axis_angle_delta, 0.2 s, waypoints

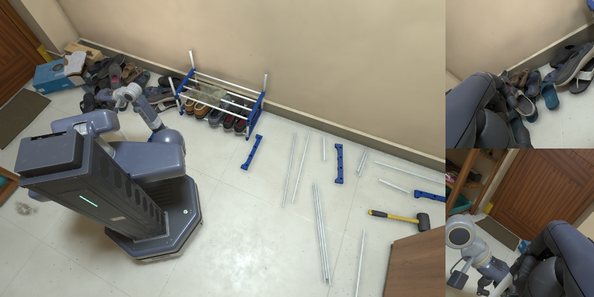R 428 113 579, 12 44 -89, 42 79 45, 0, tips 21 43 81, 18 44 123, 6 44 75, -10 40 66, -22 39 59. L 541 201 346, 32 -11 -94, -90 28 -34, 17, tips 17 -24 106, 17 -70 108, 6 -43 74, -10 -41 66, -21 -39 60. Base. Camera -473 -378 1586, 48 -4 -88, -18 -98 -5

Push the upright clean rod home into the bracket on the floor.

right position: 0.0 0.1 -0.6; rotation: -0.86 0.50 0.08 0.9; thumb: 0.0 0.1 0.0; index: 0.1 -0.6 -0.3; middle: 0.0 0.0 0.0; ring: 0.0 0.0 0.0; little: 0.0 0.0 0.1
left position: 0.0 0.0 0.0; gripper: 1.7; thumb: 0.0 0.0 0.0; index: 0.0 0.0 0.0; middle: 0.0 0.0 -0.1; ring: 0.0 0.0 -0.1; little: 0.0 0.0 0.0
base: 0.0 0.0 0.0
